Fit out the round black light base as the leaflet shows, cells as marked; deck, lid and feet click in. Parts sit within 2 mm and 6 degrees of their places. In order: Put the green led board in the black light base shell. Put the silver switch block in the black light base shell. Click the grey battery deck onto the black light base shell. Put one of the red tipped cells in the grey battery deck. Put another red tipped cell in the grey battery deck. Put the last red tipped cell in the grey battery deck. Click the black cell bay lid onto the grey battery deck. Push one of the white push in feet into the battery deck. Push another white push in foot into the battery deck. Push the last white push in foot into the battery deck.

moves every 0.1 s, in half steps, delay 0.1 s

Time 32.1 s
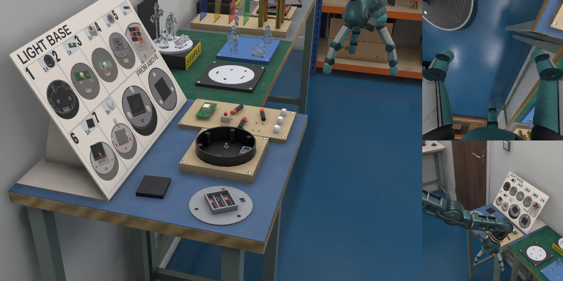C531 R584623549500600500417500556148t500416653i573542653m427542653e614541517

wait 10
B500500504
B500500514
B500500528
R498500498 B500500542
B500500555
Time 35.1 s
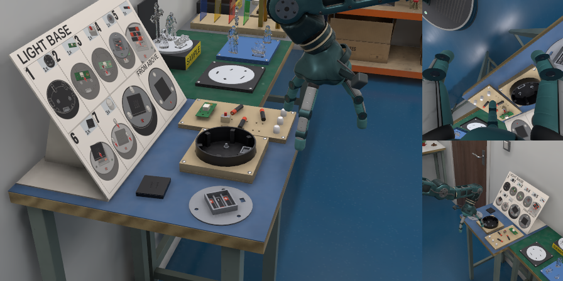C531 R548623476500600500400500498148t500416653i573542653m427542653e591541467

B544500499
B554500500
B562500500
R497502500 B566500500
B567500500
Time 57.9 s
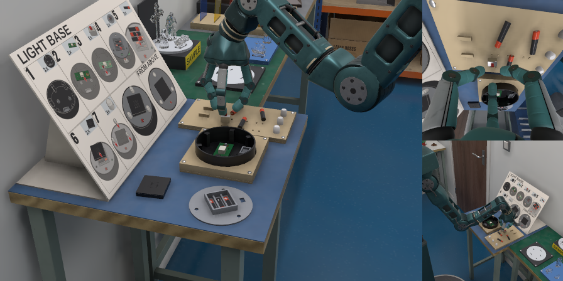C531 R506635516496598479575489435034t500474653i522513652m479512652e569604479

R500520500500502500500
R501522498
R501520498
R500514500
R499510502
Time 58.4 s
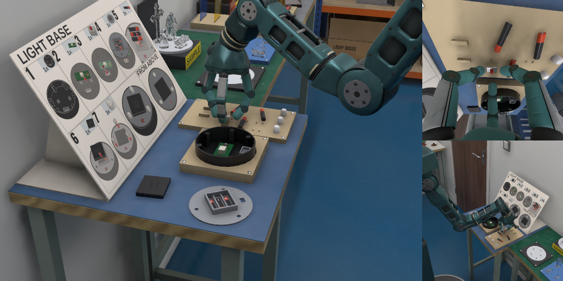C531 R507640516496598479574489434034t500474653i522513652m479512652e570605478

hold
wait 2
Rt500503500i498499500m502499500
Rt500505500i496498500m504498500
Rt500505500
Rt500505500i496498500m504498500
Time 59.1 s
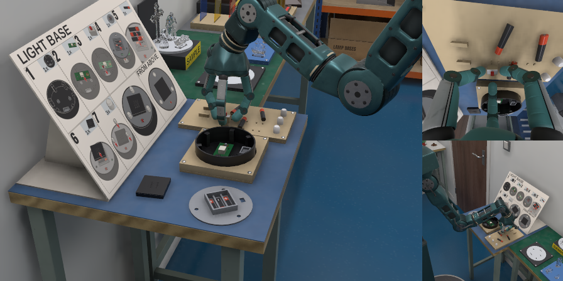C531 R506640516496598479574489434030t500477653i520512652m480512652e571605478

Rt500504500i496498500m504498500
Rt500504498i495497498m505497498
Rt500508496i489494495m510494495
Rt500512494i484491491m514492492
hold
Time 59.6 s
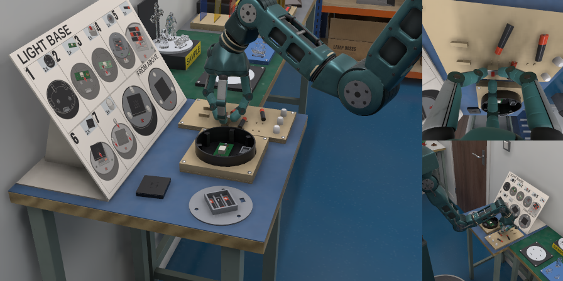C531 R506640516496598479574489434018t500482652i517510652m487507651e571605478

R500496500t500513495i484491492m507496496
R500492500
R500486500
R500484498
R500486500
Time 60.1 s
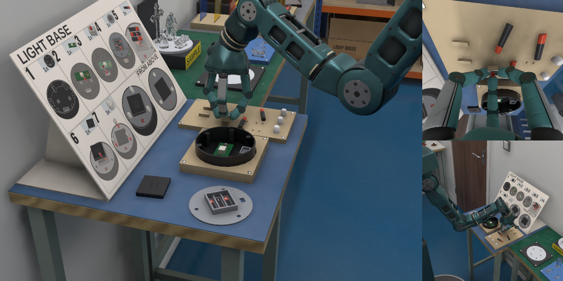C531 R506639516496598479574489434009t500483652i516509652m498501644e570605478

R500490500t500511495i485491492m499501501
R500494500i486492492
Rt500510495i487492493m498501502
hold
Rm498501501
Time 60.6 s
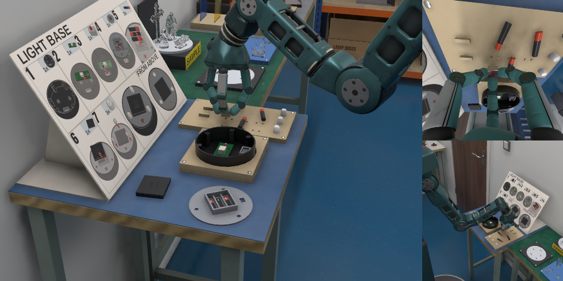C531 R506637516496598479574489434010t500483652i516509652m497502646e570605479

Rt500509496i488493494
R502494500e502494500
R502482500t500510495i487492493m500500499e502482500
R500466500t500511495i485491492m502499499e502466500
R500454500t500512494i484491491m503498498e500456500
R500446500e498452500
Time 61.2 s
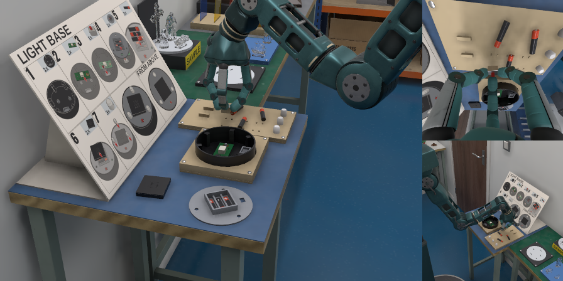C531 R507633516496598479574489434010t500483652i516509652m496502646e570601479

R500444500e499454502
R500452500e500456500
R500454500e500456500
R500456500e502456500
R500456500e500456500
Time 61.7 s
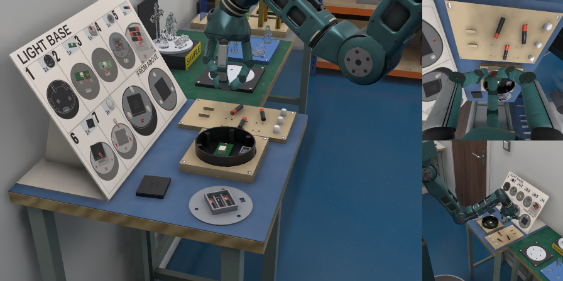C531 R507620516496598479574489434009t500483652i516509652m498501645e569589479

R500458500e502458500
R500458500e502458500
R500456500e502458500
R500458500e502458500
R500458500e502458500
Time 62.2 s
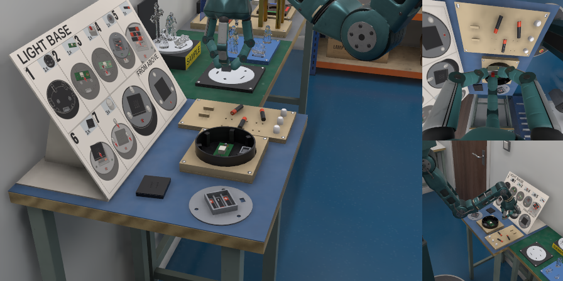C531 R506609516496598479574489434009t500483652i516509652m498501645e569578479

R500460500e502458500
R500466500e503460497
R500476500e505466497
hold
hold
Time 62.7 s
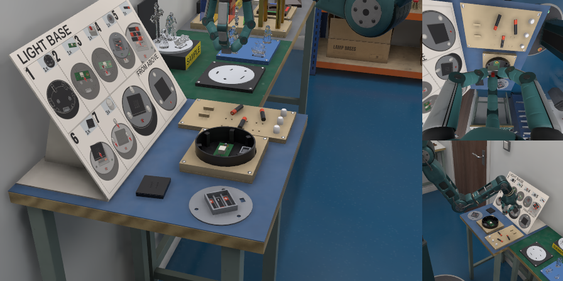C531 R506599516496598479574489434009t500483652i516509652m498501645e570568479

hold
hold
hold
R500496494500508498500
R501494487499518496500
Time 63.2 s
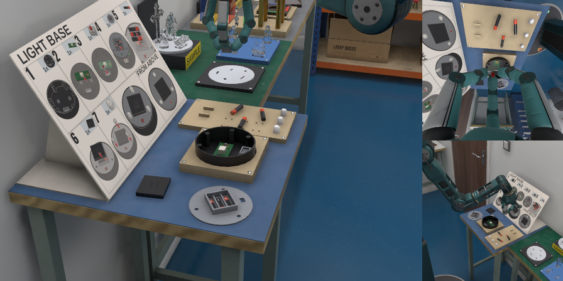C531 R506599516496598479574489434009t500483652i516509652m498501645e570567479

R499494480501532496500
R495496474502544493500
R492500467502558493500
R488506462502568493500
R491516457502576491500
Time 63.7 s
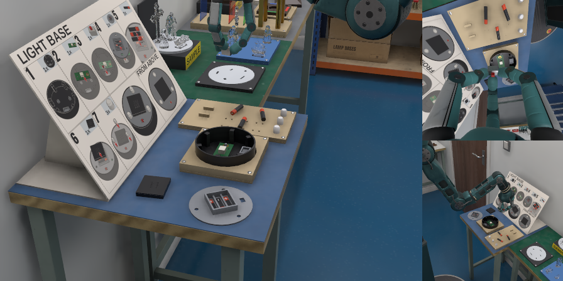C531 R505599510493598482544487411009t500483652i516509652m498501645e569568475

R492524453501578489500
R497536449499578488500
R499548447497580486500
R502570442493582487500
R502586442491578488500
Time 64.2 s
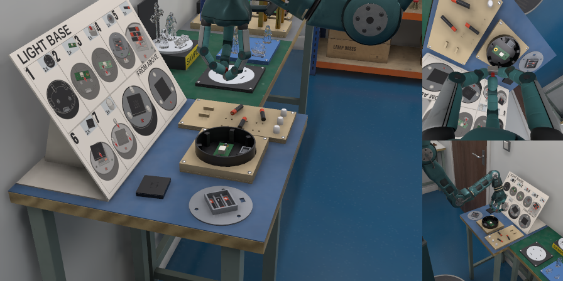C531 R505608497493599487476485404009t500483652i516509652m498501645e565568468

R506594451491564490500
R507590461492550492500
R515580471493534489500
R523566478494524485500
R532546481494516483500
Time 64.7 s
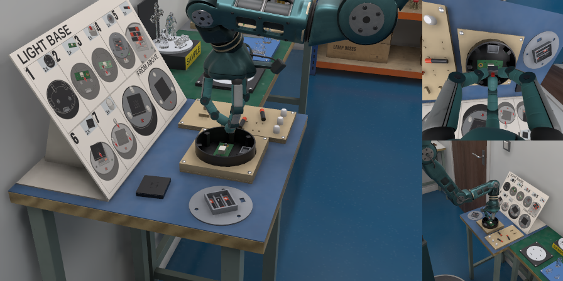C531 R507630486496598483434485427009t500483652i516509652m498501645e562567466

R535528483494512483500
R526512489497508488500
R510504498499502494500
hold
hold
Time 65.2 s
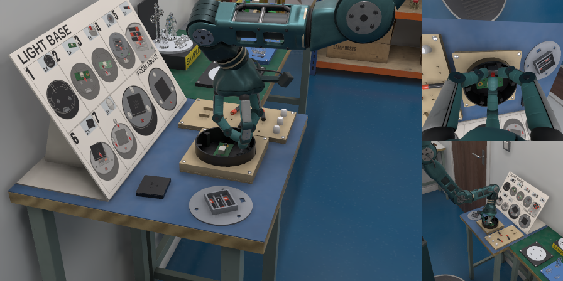C531 R513636483504598480427489432009t500483652i516509652m498501645e561566466

hold
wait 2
R502502500500502498500
R502506500
R500508500499502496500
R500508502
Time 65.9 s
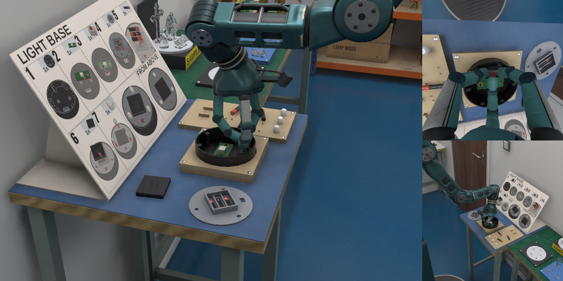C531 R513636483505598479427490433009t500483652i516509652m498501645e560566467

R499506504500502498500
R501502504502502500500
R498500500510500498500
R499500496519500495500
R499500494523500492500
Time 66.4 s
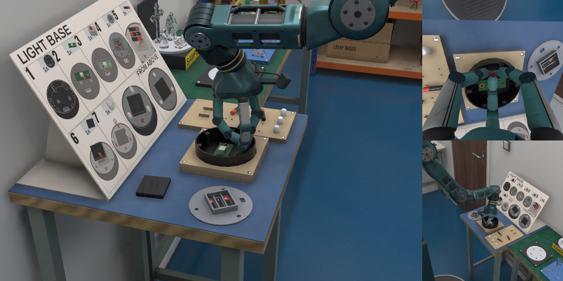C531 R513637484507598481426493433009t500483652i516509652m498501645e558565467

R499500494523500492500
R498502499515500496500
R494500501
R496500501502500508500
R500500500503500514500
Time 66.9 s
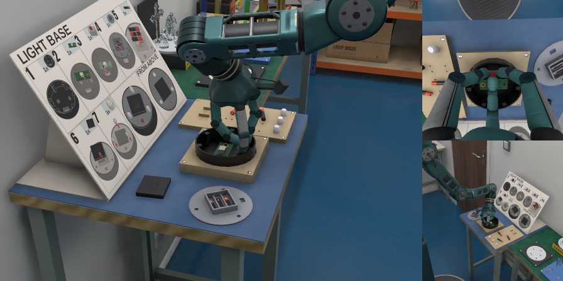C531 R513638484511599496426506433009t500483652i516509652m498501645e556564463

R506502499505500519500
R506500499505500519500
R506502499505500519500
R504502499504500517500
R504502499503500512500
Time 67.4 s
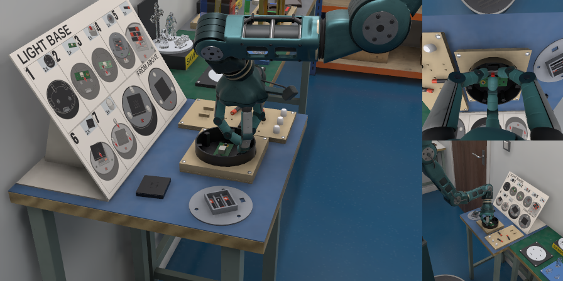C531 R513638484497600500426498433009t500483652i516509652m498501645e566569461

hold
hold
hold
hold
Rt500506497i492495496
Rt500501500i499500500
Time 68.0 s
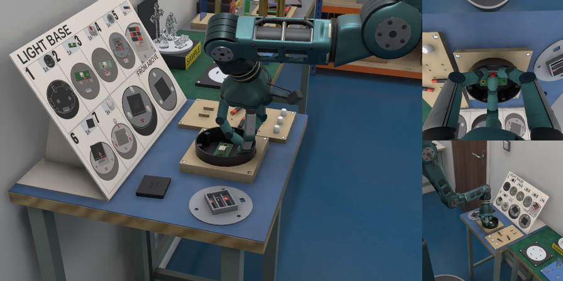C531 R513638484491600501426495433008t500483652i516509652m498501645e570570461

Rt500499500i501500500m499501500
Rt500499500i501501500m498501500
Rt500498500i502501500m497502501
Rt500498500i503501500m497502501
Rt500497500i504502500m497502501
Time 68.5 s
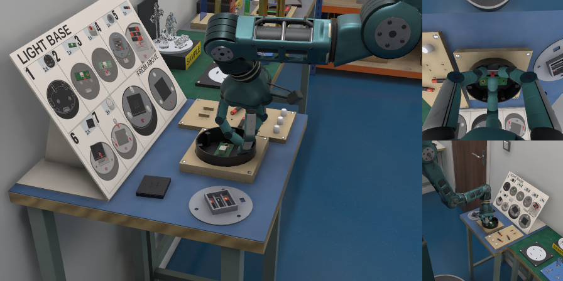C531 R513638484491600501426495433013t500480653i517510652m497502645e570570461

Rt500497499m498501500
Rt500496499i505503500
Ri505503501
R500500500
Rt500496501i505503502
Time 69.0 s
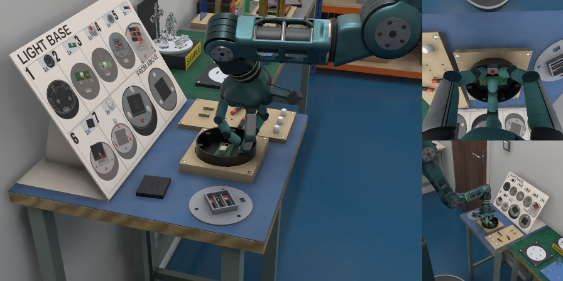C531 R513638484491600501426495433017t500478651i518511651m494503645e570570461

R500494500t500497502i504502502m486508507
R500488500t500500501i499499500m490506506
R500480500t500506498i491495496m498501501
R500476500t500500501i500500501m494503503
R500476500t500498501
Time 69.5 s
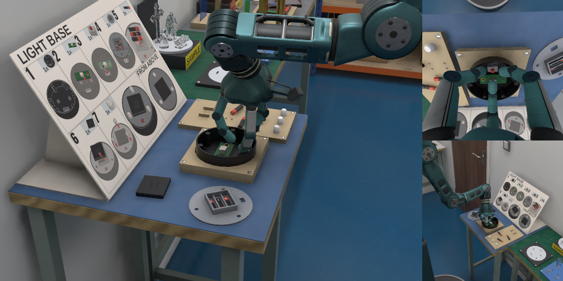C531 R514636484492600501426495433023t500478651i518510651m485508650e570570461

R500482500m494504503
R500490500
R498496500
hold
hold
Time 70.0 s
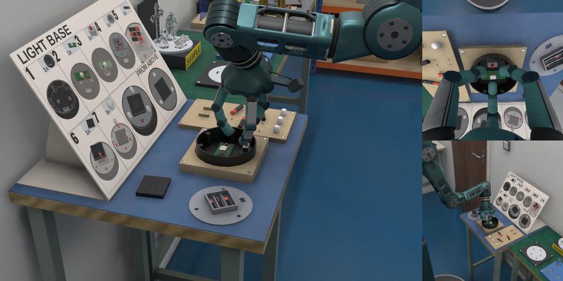C531 R513632483491600501426495433030t500476652i520512653m480511653e570571461

hold
hold
R498496492502494500500t500495500i505503500m495503500
R495494481502484500500t500489500i509505500m490506500
R491494465501470498500t500485500i513508500m486508500
R488496452503458495500t500486500i513507500m487507500
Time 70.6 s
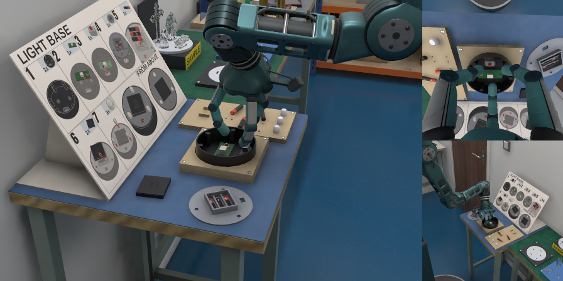C531 R513631481492600502431496428044t500469652i526515653m474515653e571571460

R484498436503444495500
R480500423503432495500
R478504415502424493500
R478508413502422493500
R479512419501428496500
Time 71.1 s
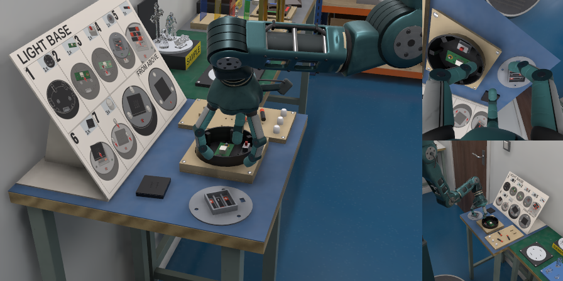C531 R508631463497600501480501402068t500458652i537521653m464521653e572571454

R482514428499438496500
R485520442499448496500
R488522454500458498500
R493522471500474498500
R496518485498486500500
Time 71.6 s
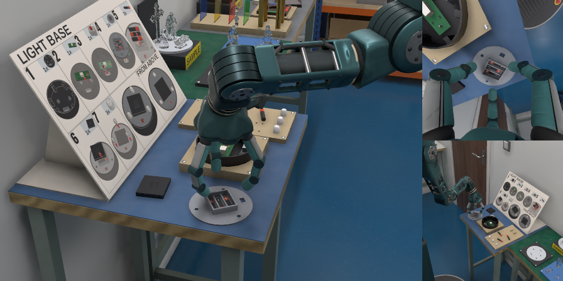C531 R504636447500600501528501404068t500458652i537521653m464521653e572571448

R497512495498496500500
hold
R500500500
hold
hold
R500504500
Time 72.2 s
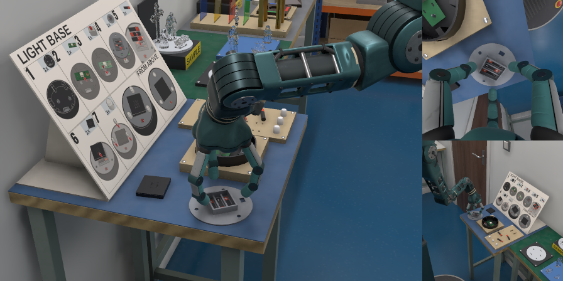C531 R504638446500600500531500405068t500458652i537521653m464521653e572571448

R500510500
R498516500
R498518500
R500520500
R500520500
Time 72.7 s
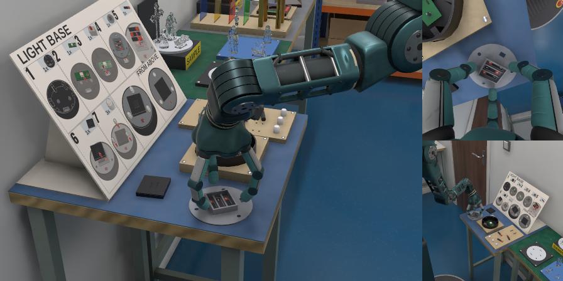C531 R504641446500600500531500405068t500458652i537521653m464521653e571571448

R500514500
R500510500
hold
hold
hold
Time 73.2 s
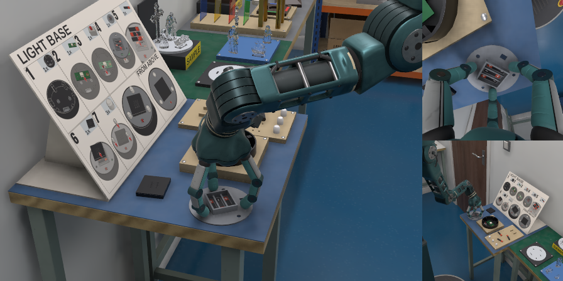C531 R504644446500600500531500405068t500458652i537521653m464521653e570570447

Rt500505500i495497500m505497500
Rt500511500i490494500m510494500
Rt500502500i496498499m504498499
Rt500507498i490494497m509495497
Rt500511497i485491495m515491495
Rt500515496i482490494m518490494
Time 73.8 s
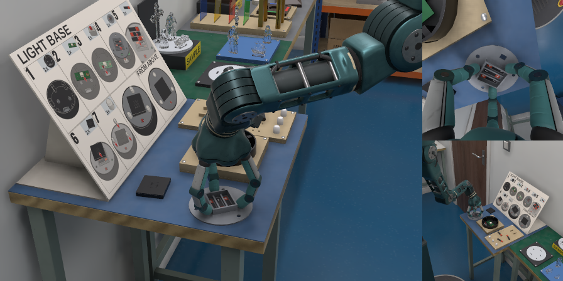C531 R504644446500600500531500405054t500464652i530517652m470517652e570570448

Rt500512497
hold
R500494500
R500484500
R501468506500502500500
R502450514500506498500
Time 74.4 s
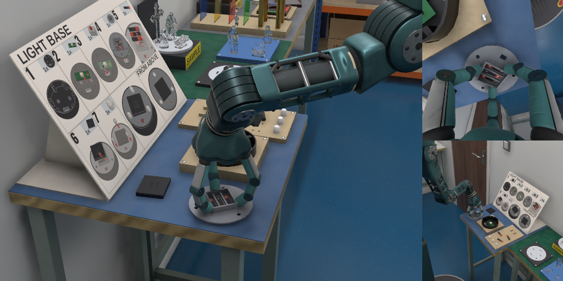C531 R504643446500600500531500405049t500468652i529517652m472516652e571570448

R501440537500516498500
R504438563499528496500
R506448589499540496500
R506462606500546494500
R507480608500546494500
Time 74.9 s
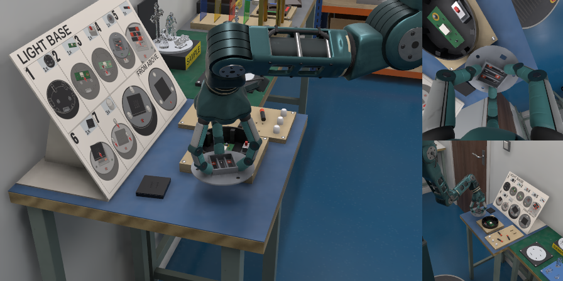C531 R505629458502600499513499401049t500468652i529517652m472516652e571571452

R507494599500544494500
R507506583503538495500
R505514567503530495500
R504518547501520498500i483492494m517492494
R503518528502512500500i483492494m517492494
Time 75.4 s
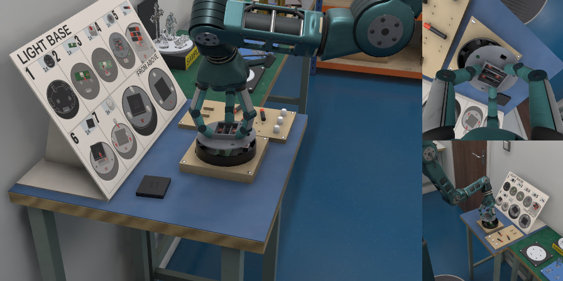C531 R506628481506600498477500403049t500468652i529517652m472516652e565568459

R503516512502506500500i483492494m517492494
R501508504i483492494m517492494
Ri483492494m517492494
Ri483492494m517492494
Ri483492494m517492494
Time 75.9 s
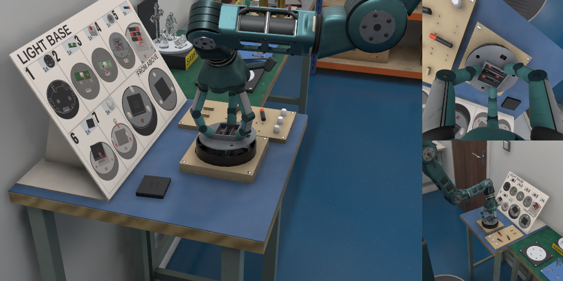C531 R507631485507600498471500404049t500468652i529517652m472516652e563568461

Ri483492494m517492494
Ri483492494m518492494
Ri483492494m518492494
Ri483492494m518492494
Ri482492494m518492494
Ri482492494m518493494
R500502500i482493494m518493494
R500506500i482493494m518493494
R498510500i482493493m518493493
R498510500i482493493m518493493
R498508500i482493494m518493494
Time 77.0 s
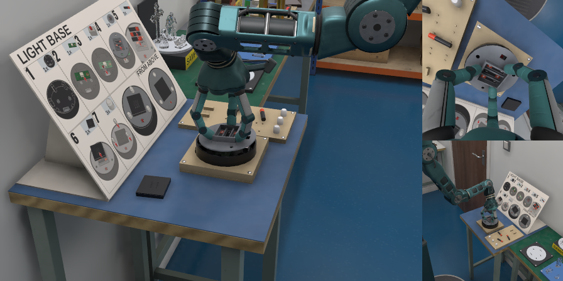C531 R507632485506600499471500404049t500468652i529516652m472516652e563568461

R496504501i482493494m518493494
R496502501500500502500i482493494m518493494
R498502500501500504500i482493494m518493493
R500504500501500506500i482493494m518493493
R501504498501500506500i482493494m518493493
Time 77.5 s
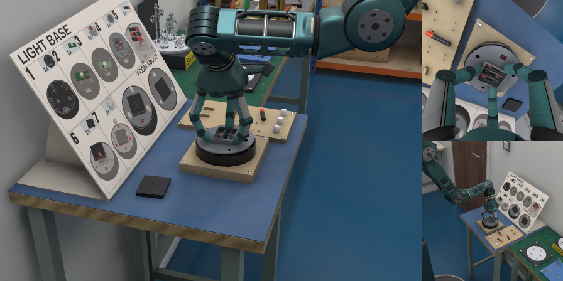C531 R506633485505600499471500404049t500468652i529516652m472516652e563567461

R501504498501500506500i482493494m518493494
R502504500501500506500i482493494m518493494
R502502500501500506500i482493494m518493494
Ri482494493m518494493
R502500500i482494493m518494493
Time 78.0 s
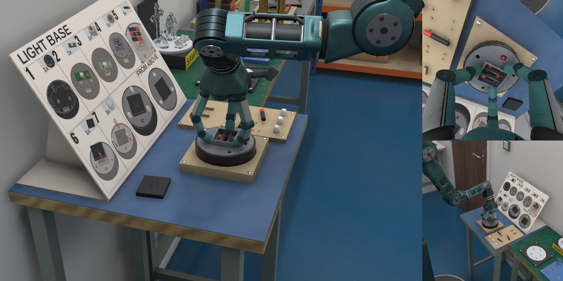C531 R506634485500600500471500404049t500468652i529517652m472516652e566569460

Ri482494493m518494493
Ri482494494m518494494
R500500500t500510497i482494494m519494494
Ri482494494m519494493
Ri482494494m519494493
Ri482494494m519494493
R500504500i482494494m519494493
R500508500i482494494m519494493
R500514500i482494494m519494493
R500524500i482494494m519494493
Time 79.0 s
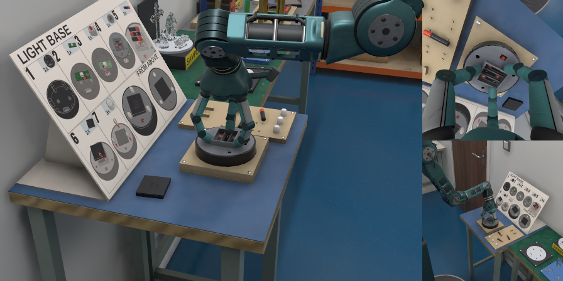C531 R506634485500600500471500404049t500468652i529516652m472516652e566569460

R500532500i482494495m518494494
R500536500
R502536500
R502536500
hold
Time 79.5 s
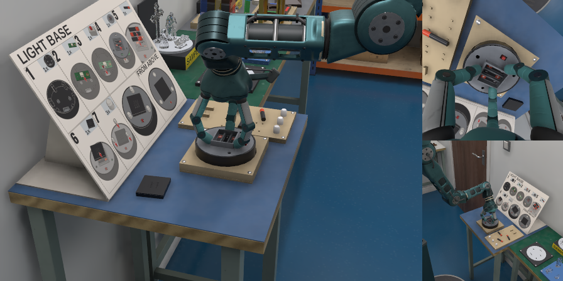C531 R506635485499600501471500404049t500468651i529517651m472516651e565568460

hold
R502532500
R502522500
R502512500
R502502500
R502498500
R502498500
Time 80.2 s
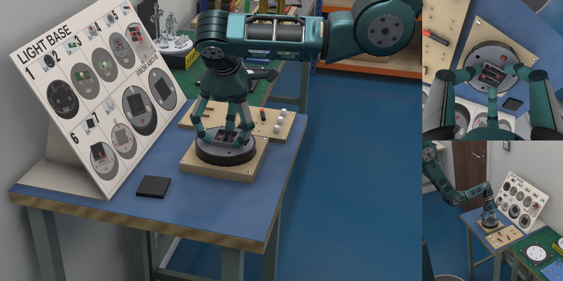C531 R506635485500600500471500404049t500468651i529516652m472516651e566569460

hold
hold
hold
hold
Rt500508498i488493496m512493496
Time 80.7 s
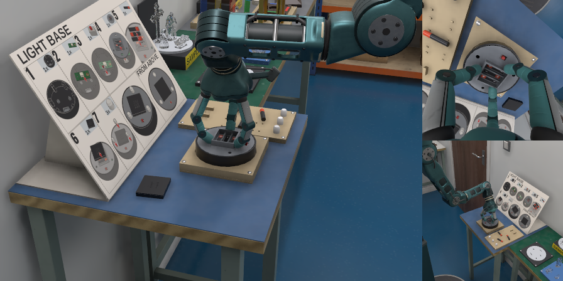C531 R506634485500600500471500404049t500468652i529516652m472516652e566569460

Rt500503499i496498499m504498499
Rt500499500i501500500m499500500
Rt500499500i501501500
Rt500498500i501501500m499501500
Rt500498500i502501500m498501500
Rt500494500i505503500m495503500
R500500500t500491500i508505500m493504500
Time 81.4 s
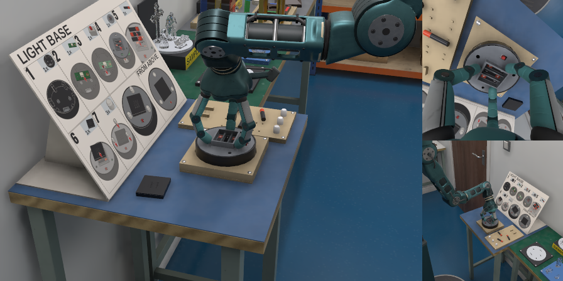C531 R506634485500600500471500404055t500465652i531518652m469518652e567569460

hold
Ri504502500m496502500
hold
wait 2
R500494500
R500486500
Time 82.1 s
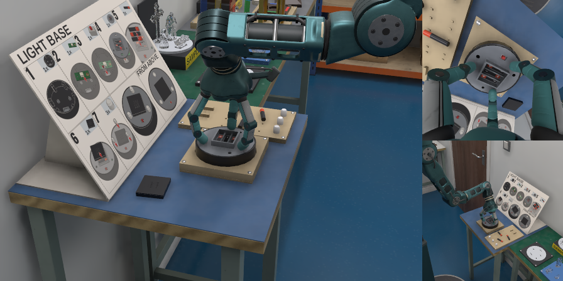C531 R506634485500600500471500404071t500456652i538522652m462522652e567569460

R500478500
R500474500
R500476500
R500482500
R500490500
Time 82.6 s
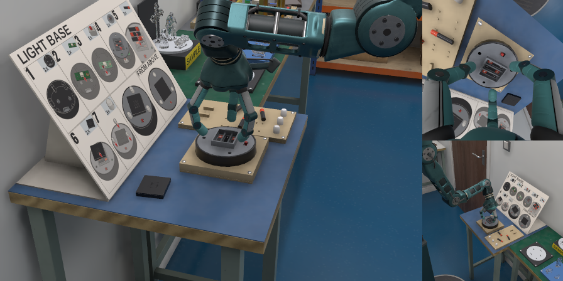C531 R506629485499600500471500404071t500456652i538522652m462522652e567569460

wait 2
Rt500499500
Rt500493503i505503502m494503502
Rt500481504i516509503m483510503
Rt500471502i527516501m473516501
Rt500469498i529517498m472516498
